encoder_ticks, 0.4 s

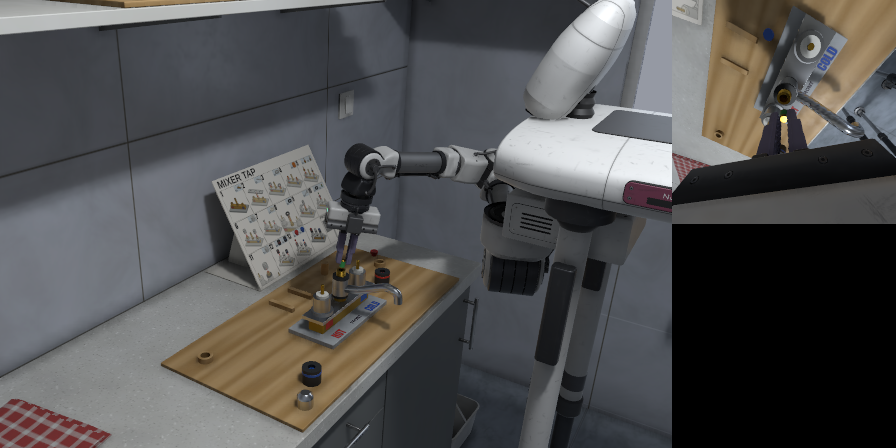R joints 68 100 -70 130 -73 90 115, 609 15 175, 12 11 -99, -76 -63 -16, 11. Torso joints 597. Base. Camera -73 1123 801, 50 -78 -39, -84 -55 3
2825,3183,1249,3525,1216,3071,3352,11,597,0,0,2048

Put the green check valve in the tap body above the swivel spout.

2837,3172,1235,3515,1194,3064,3329,0,597,0,0,2048
